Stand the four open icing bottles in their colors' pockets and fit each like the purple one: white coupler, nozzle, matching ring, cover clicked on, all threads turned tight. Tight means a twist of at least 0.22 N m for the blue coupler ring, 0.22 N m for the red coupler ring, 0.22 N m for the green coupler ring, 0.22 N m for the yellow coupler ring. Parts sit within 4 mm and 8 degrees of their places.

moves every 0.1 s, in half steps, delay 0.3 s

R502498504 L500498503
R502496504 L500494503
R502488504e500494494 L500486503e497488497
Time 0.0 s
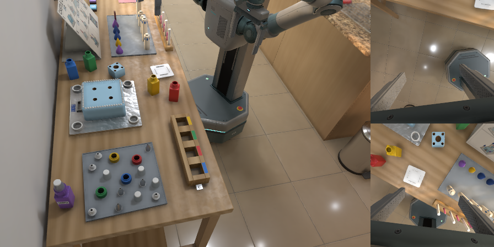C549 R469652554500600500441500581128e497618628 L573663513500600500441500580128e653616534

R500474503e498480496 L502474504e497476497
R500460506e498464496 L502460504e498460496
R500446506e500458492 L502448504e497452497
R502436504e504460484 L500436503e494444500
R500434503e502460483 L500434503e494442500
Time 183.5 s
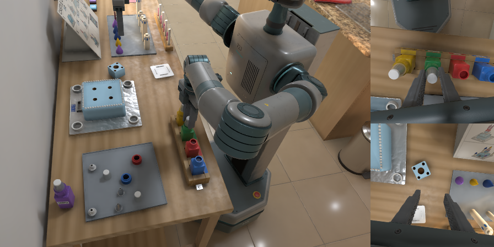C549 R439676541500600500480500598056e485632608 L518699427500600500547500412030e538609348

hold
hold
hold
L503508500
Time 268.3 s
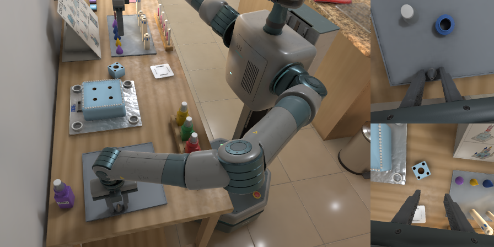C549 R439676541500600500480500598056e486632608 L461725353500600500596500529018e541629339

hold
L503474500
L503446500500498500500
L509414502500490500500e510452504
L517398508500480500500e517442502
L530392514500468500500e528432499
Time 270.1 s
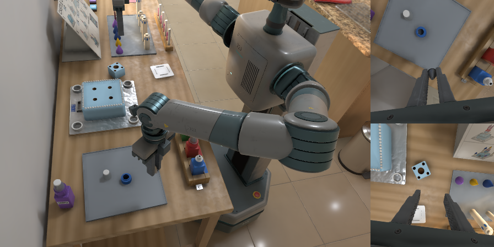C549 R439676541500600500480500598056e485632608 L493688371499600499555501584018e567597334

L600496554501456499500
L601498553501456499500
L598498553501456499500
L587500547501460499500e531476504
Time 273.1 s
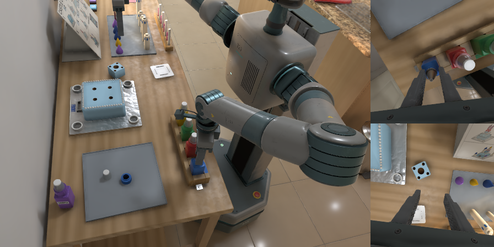C549 R438676541500600500480500598056e485632608 L526700390500600500503500600032e576600329

L497450497500498500504
L477432495500490500500e512464517
L453430492500480500504e494462524
L420450486500468500500e466470531
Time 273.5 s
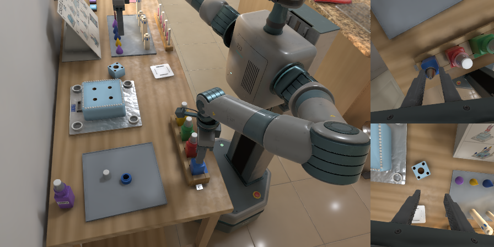C549 R439676541500600500480500598056e485632608 L527698390500600500503500600032e578598330

L396474483500460500505
L380494479500456500500
L376500478499454501504
L375500477499454501500e415504539
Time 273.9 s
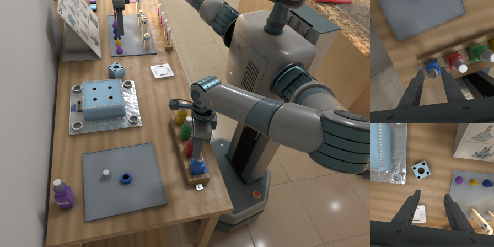C549 R439676541500600500480500598056e485632608 L518687389500600500491500600045e575592334

L376502478499454501504e414506543
L376508478499454501500e413514545
L377518479500456503500e413524545
L382536481500456503500
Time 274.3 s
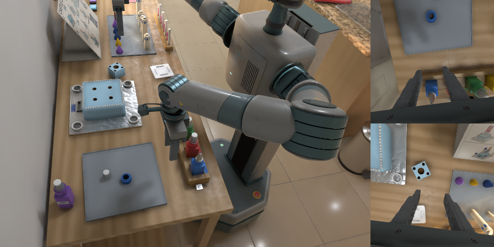C549 R438676541500600500480500598056e485632608 L499687385501600500468500595049e565593338

L390554480500454503500
L412580484499454501500e420570524
L436596487499456501500e434580513
L463594493497462503500e453572503
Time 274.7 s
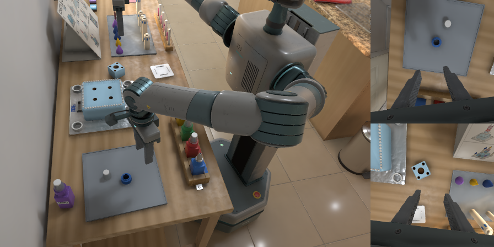C549 R439676541500600500480500598056e485632608 L478690382501600500444500583053e550596346

L484578496499472504500e469552501
L497548497500482503500
hold
hold
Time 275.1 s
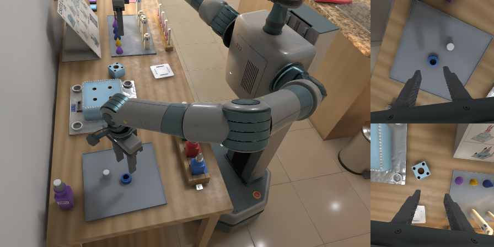C549 R438676541500600500480500598056e485632608 L465704380501600500425501566053e538607349

hold
hold
L503522500499500501497
L503544500
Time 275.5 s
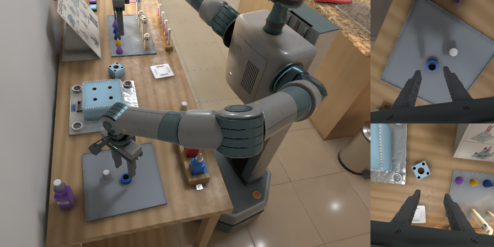C549 R439676541500600500480500598056e485632608 L464710380500600500420500560053e537610349

L503562500e483550495
L503564500e485560489
L503556497e488556489
L504542498
L503524500
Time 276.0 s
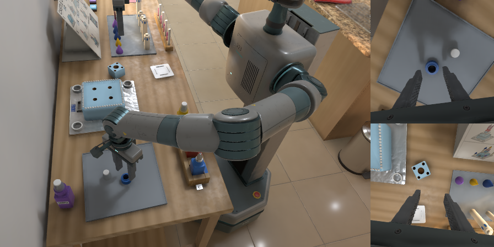C549 R439676541500600500480500598056e485632608 L464716380500600500420500560050e536614348

hold
hold
L501500499500500500460
L503498497500500500460
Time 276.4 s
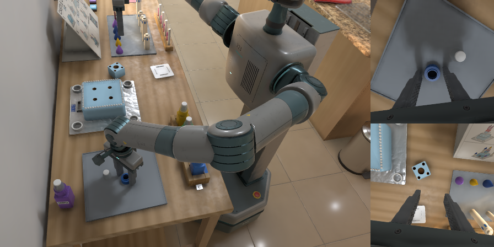C549 R439676541500600500480500598056e485632608 L464725380500600500420500560050e534621347

L504498498500500500461
hold
L503498500
hold
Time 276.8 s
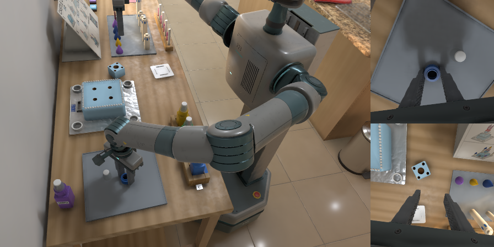C549 R439676541500600500480500598056e485632608 L464725380500600500420500560036e534621347

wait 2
L503470500
L504438498
L513398501500488500500e523446499
L527378503501476499500e534428499
L550372508501464499500e548414495
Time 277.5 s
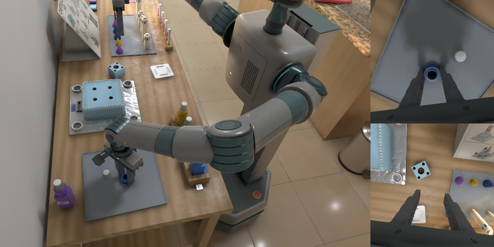C549 R439676541500600500480500598056e485632608 L464724380500600499420500560036e534621347

L573380510501458499500e563412490
L597398513500454500500
L615418517500452500500
L630438519501452499500
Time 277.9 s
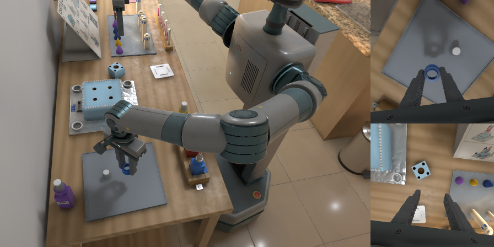C549 R439676541500600500480500598056e485632608 L469703381500600500412500548036e543605345

L638454521501454499500e592442476
L644470521501454499500e592454476
L645480522500454497500e589478465
L647490521501452499500e589492462
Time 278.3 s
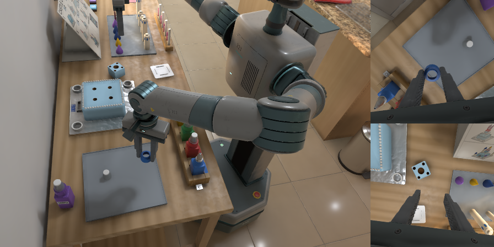C549 R439676541500600500480500598056e485632608 L485691383499600499403499525036e555595342

L642496520501454499500
L624498516501460499500
L600500516503470497500
L561500510500480497500
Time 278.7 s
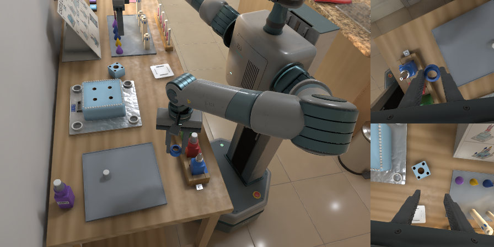C549 R439676541500600500480500598056e485632608 L508686387499600499400499498036e571590337

L530500506500490497500
hold
hold
hold
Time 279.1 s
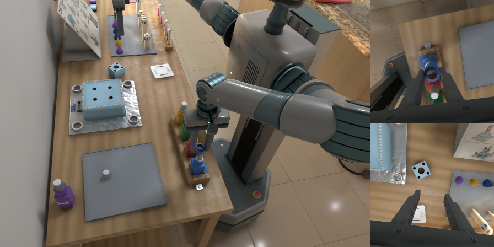C549 R439676541500600500480500598056e485632608 L526686389500600500402500479036e583588334

hold
L503524500
L503548500
L503564500
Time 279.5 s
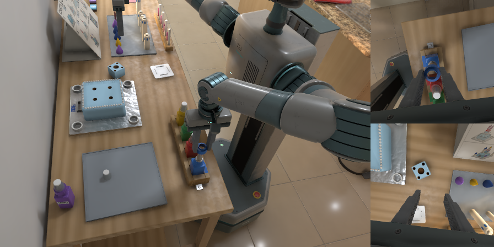C549 R438676541500600500480500598056e485632608 L527686390501600499403500477036e583588334

L503562500
L503552500501500501500e474522495
L503540500501508501500
L503524500501544501500
